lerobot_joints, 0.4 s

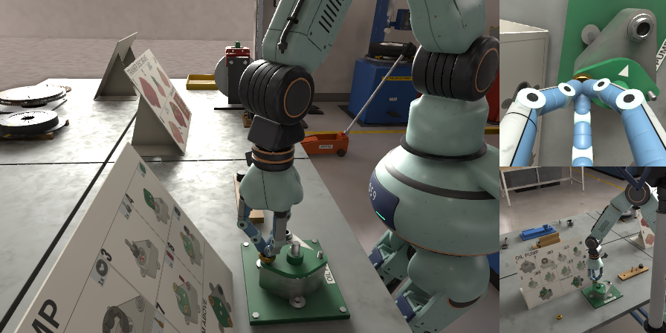R joints -32 29 115 -7 31 -128, 360 239 95, -1 -1 -100, -97 24 0, 0, tips 0 -8 147, 7 3 147, -6 3 147. Torso joints 292. Base. Camera 416 678 456, -5 -89 -45, -100 4 2
{"j1.pos": -32.4, "j2.pos": 29.0, "j3.pos": 115.1, "j4.pos": -7.2, "j5.pos": 30.8, "j6.pos": -127.5, "grip.pos": 0, "thumb_x.pos": 0.0, "thumb_y.pos": -8.3, "thumb_z.pos": 146.7, "index_x.pos": 6.6, "index_y.pos": 2.9, "index_z.pos": 146.9, "middle_x.pos": -6.3, "middle_y.pos": 3.1, "middle_z.pos": 146.9, "t1.pos": 292.4, "forward.pos": 0.0, "left.pos": 0.0, "turn_left.pos": 0.0}

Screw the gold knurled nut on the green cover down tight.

{"j1.pos": -32.4, "j2.pos": 29.3, "j3.pos": 115.5, "j4.pos": -7.3, "j5.pos": 29.6, "j6.pos": -168.4, "grip.pos": 0, "thumb_x.pos": 0.0, "thumb_y.pos": -3.6, "thumb_z.pos": 144.3, "index_x.pos": 1.4, "index_y.pos": 0.6, "index_z.pos": 144.1, "middle_x.pos": -0.8, "middle_y.pos": -0.2, "middle_z.pos": 143.7, "t1.pos": 292.4, "forward.pos": 0.0, "left.pos": 0.1, "turn_left.pos": 0.0}
